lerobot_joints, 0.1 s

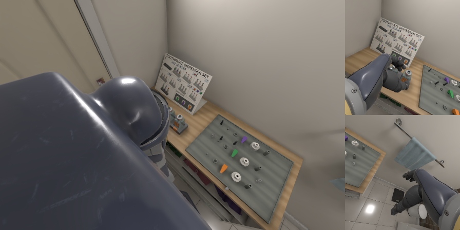R joints 50 34 -13 117 35 -115 -17, 412 -360 335, 0 0 -100, 100 9 0, 96, tips 15 -12 123, 21 106 124, 4 106 125, -13 107 122, -28 104 102. L joints 70 -4 32 112 66 -102 -10, 236 432 237, 64 -48 -60, -60 -80 0, 37, tips 15 -22 124, 24 -74 125, 6 -75 125, -10 -40 66, -21 -39 60. Torso joints 714. Base. Head 58 53. Camera 71 62 766, 32 50 -80, 85 -53 0
{"right_j1.pos": 50.1, "right_j2.pos": 34.0, "right_j3.pos": -13.4, "right_j4.pos": 116.9, "right_j5.pos": 34.8, "right_j6.pos": -115.0, "right_j7.pos": -17.0, "right_grip.pos": 100, "right_thumb_x.pos": 15.0, "right_thumb_y.pos": -12.0, "right_thumb_z.pos": 123.1, "right_index_x.pos": 21.1, "right_index_y.pos": 105.7, "right_index_z.pos": 124.2, "right_middle_x.pos": 4.0, "right_middle_y.pos": 106.2, "right_middle_z.pos": 125.3, "right_ring_x.pos": -12.5, "right_ring_y.pos": 106.7, "right_ring_z.pos": 121.6, "right_little_x.pos": -28.1, "right_little_y.pos": 104.4, "right_little_z.pos": 102.2, "left_j1.pos": 69.5, "left_j2.pos": -3.8, "left_j3.pos": 31.7, "left_j4.pos": 111.6, "left_j5.pos": 65.8, "left_j6.pos": -102.1, "left_j7.pos": -9.9, "left_grip.pos": 39, "left_thumb_x.pos": 14.9, "left_thumb_y.pos": -22.3, "left_thumb_z.pos": 124.3, "left_index_x.pos": 23.6, "left_index_y.pos": -73.7, "left_index_z.pos": 125.4, "left_middle_x.pos": 6.4, "left_middle_y.pos": -75.4, "left_middle_z.pos": 125.3, "left_ring_x.pos": -10.2, "left_ring_y.pos": -40.3, "left_ring_z.pos": 66.3, "left_little_x.pos": -21.1, "left_little_y.pos": -39.2, "left_little_z.pos": 59.6, "t1.pos": 713.6, "forward.pos": 0.0, "left.pos": 0.0, "turn_left.pos": 0.0, "pan.pos": 57.9, "tilt.pos": 53.5}

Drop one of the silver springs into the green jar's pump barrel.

{"right_j1.pos": 50.1, "right_j2.pos": 34.0, "right_j3.pos": -13.4, "right_j4.pos": 116.8, "right_j5.pos": 34.9, "right_j6.pos": -115.0, "right_j7.pos": -17.0, "right_grip.pos": 100, "right_thumb_x.pos": 14.9, "right_thumb_y.pos": -11.9, "right_thumb_z.pos": 123.1, "right_index_x.pos": 21.1, "right_index_y.pos": 105.6, "right_index_z.pos": 124.3, "right_middle_x.pos": 3.9, "right_middle_y.pos": 106.2, "right_middle_z.pos": 125.3, "right_ring_x.pos": -12.6, "right_ring_y.pos": 106.7, "right_ring_z.pos": 121.6, "right_little_x.pos": -28.2, "right_little_y.pos": 104.3, "right_little_z.pos": 102.2, "left_j1.pos": 63.2, "left_j2.pos": -8.7, "left_j3.pos": 25.9, "left_j4.pos": 116.4, "left_j5.pos": 62.9, "left_j6.pos": -100.6, "left_j7.pos": -14.4, "left_grip.pos": 35, "left_thumb_x.pos": 14.9, "left_thumb_y.pos": -21.3, "left_thumb_z.pos": 124.3, "left_index_x.pos": 23.6, "left_index_y.pos": -72.7, "left_index_z.pos": 125.4, "left_middle_x.pos": 6.4, "left_middle_y.pos": -74.4, "left_middle_z.pos": 125.3, "left_ring_x.pos": -10.3, "left_ring_y.pos": -39.9, "left_ring_z.pos": 65.9, "left_little_x.pos": -21.5, "left_little_y.pos": -39.3, "left_little_z.pos": 58.8, "t1.pos": 713.6, "forward.pos": 0.0, "left.pos": 0.1, "turn_left.pos": 0.0, "pan.pos": 57.8, "tilt.pos": 53.4}
